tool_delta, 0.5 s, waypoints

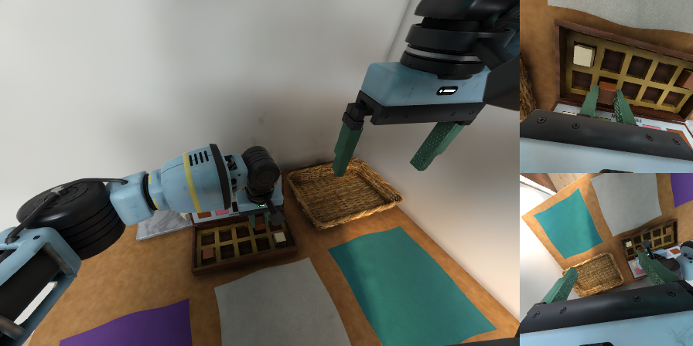R 169 169 202, 0 100 0, -99 0 -10, 110. L -2 472 302, -1 100 0, -98 0 -22, 28. Base. Head -6 43. Camera 527, 0 68 73, 100 0 0

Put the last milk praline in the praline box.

L500500509500501499499 B500500500 E499500
